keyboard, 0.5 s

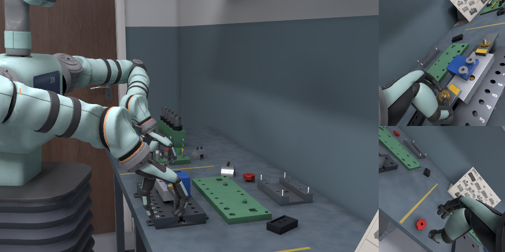R -53 345 851, 0 100 0, 98 0 20, 36, tips 13 15 105, 20 63 106, 5 64 105. L -88 403 1352, -8 98 -16, -100 -8 0, 10, tips 14 -23 91, 15 -53 92, 6 -37 57. Base. Camera 500, 0 20 98, 100 1 0

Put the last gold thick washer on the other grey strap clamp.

R> x1 L> f12 x10
